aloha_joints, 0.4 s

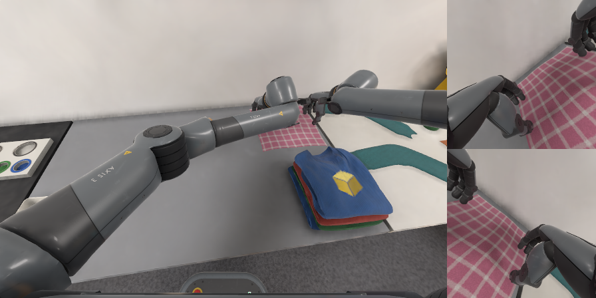R joints 84 75 -103 89 79 -29 35, 695 -353 823, 1 -1 -100, 99 14 1, 48, tips 17 14 123, 26 79 124, 6 79 125, -16 80 121. L joints 77 -2 -70 51 34 -75 79, 673 -162 822, 2 0 -100, -99 -13 -2, 46, tips 17 -16 123, 26 -78 125, 6 -78 125, -16 -80 121. Torso joints 542. Base. Head 0 50. Camera 127 0 1293, 64 0 -77, 0 -100 0
[1.344, -0.028, -1.214, 0.884, 0.602, -1.313, 1.382, 0.48, 0.017, -0.016, 0.123, 0.026, -0.078, 0.125, 0.006, -0.078, 0.125, -0.016, -0.080, 0.121, 1.458, 1.304, -1.804, 1.551, 1.381, -0.503, 0.615, 0.50, 0.017, 0.014, 0.123, 0.026, 0.079, 0.124, 0.006, 0.079, 0.125, -0.016, 0.080, 0.121, 0.542, 0.000, 0.000, 0.000, 0.001, 0.873]

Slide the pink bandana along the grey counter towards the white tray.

[1.321, -0.051, -1.234, 0.841, 0.586, -1.274, 1.390, 0.50, 0.017, -0.015, 0.124, 0.026, -0.079, 0.125, 0.006, -0.078, 0.125, -0.016, -0.080, 0.121, 1.420, 1.286, -1.808, 1.539, 1.331, -0.470, 0.656, 0.50, 0.017, 0.015, 0.123, 0.027, 0.079, 0.124, 0.006, 0.078, 0.125, -0.016, 0.080, 0.121, 0.542, 0.000, 0.000, 0.000, 0.001, 0.871]
